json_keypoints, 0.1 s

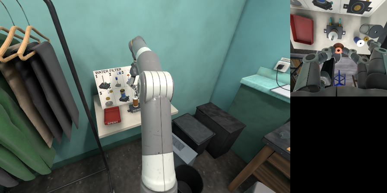R 576 -336 192, 0 -1 -100, -24 -97 1, 20, tips 0 -22 175, 30 94 177, 0 21 178, -30 94 176. Base. Head -41 33. Camera 8 99 600, 63 -54 -55, -65 -76 0
{"arm": {"points": [575.2, -335.2, 312.1, 580.4, -316.9, 192.0, 570.7, -355.3, 192.2], "thumb": [0.0, -21.9, 175.2], "index": [30.3, 94.4, 176.7], "middle": [0.0, 21.0, 177.6], "ring": [-30.3, 93.9, 176.0]}, "base": [0.0, 0.0, 0.000], "head": [-0.709, 0.585]}

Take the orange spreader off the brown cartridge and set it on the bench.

{"arm": {"points": [542.0, -355.5, 285.0, 546.1, -343.2, 165.0, 538.5, -366.7, 164.9], "thumb": [0.0, -17.4, 173.8], "index": [30.3, 94.3, 176.8], "middle": [0.0, 13.7, 175.4], "ring": [-30.3, 94.0, 176.0]}, "head": [-0.707, 0.584]}
